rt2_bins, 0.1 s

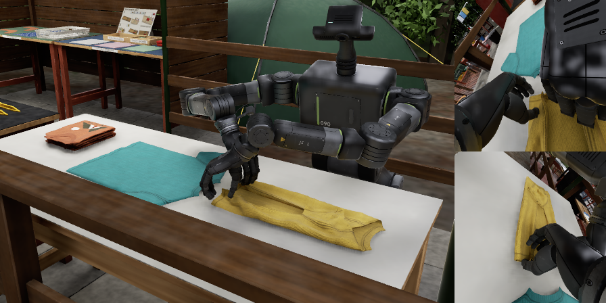R 488 -139 33, 0 0 -100, 35 94 0, 33, tips 14 23 124, 21 71 125, 4 71 125, -13 72 122, -28 74 109. L 614 -140 33, -1 0 -100, -34 94 1, 34, tips 15 -23 124, 21 -71 125, 4 -71 125, -13 -72 122, -27 -73 110. Base. Camera 1562 492 600, -78 -51 -36, -55 84 1

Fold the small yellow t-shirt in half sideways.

0 128 128 127 128 128 128 168 128 128 128 128 128 128 128 128 128 128 128 128 128 128 128 128 128 127 128 128 128 165 128 128 128 128 128 128 128 128 128 128 128 128 128 128 128 128 128 128
